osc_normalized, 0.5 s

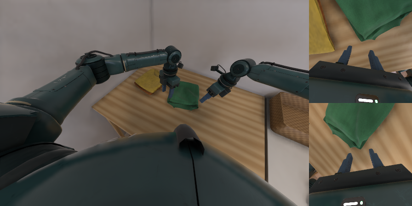R 515 -162 852, 3 27 -96, 76 -63 -15, 51. L 507 47 850, -8 -2 -100, -70 -71 7, 51. Base. Head 14 53. Camera 101 18 1279, 59 15 -79, 25 -97 0

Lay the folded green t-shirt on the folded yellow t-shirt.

[-0.024, 0.048, -0.007, 0.051, -0.113, 0.463, 0.02, -0.014, -0.039, -0.010, 0.085, -0.012, -0.476, 0.02, 0.000, 0.000, 0.000, 0.000, 0.000]
